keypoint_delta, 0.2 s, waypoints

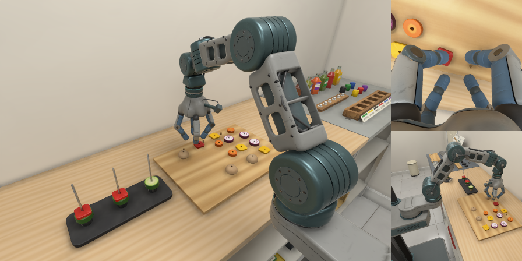R -6 439 691, 0 100 -1, -99 0 -12, 43, tips 0 -31 158, 32 0 157, 0 31 158, -31 0 158. Base. Camera 516, 0 52 86, 100 1 0

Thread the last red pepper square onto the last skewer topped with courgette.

R516513518498500507499500498t500500500i499500500m500500500r500500500 B500500500
